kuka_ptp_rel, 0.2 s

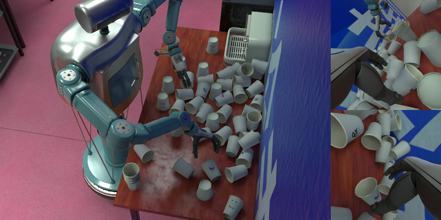R joints 87 19 -105 86 -141 52 -154, 592 -56 107, 35 -36 -87, 59 80 -10, 81, tips 15 -1 124, 21 95 126, 4 95 125. L joints 15 95 -72 143 130 32 -83, 293 265 106, 33 -8 -94, -74 59 -31, 79, tips 16 1 125, 21 -93 126, 4 -94 126. Torso joints 298. Base. Camera 977 -943 1614, -34 52 -78, 85 52 -3

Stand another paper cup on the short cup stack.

R: PTP_REL {A1 2.07, A2 -2.07, A3 -4.75, A4 -4.17, A5 0.62, A6 -3.57, A7 0.34}
L: PTP_REL {A1 0.68, A2 -4.46, A3 1.37, A4 -1.28, A5 6.40, A6 -0.85, A7 -3.37}
L: GRIP(79.4)
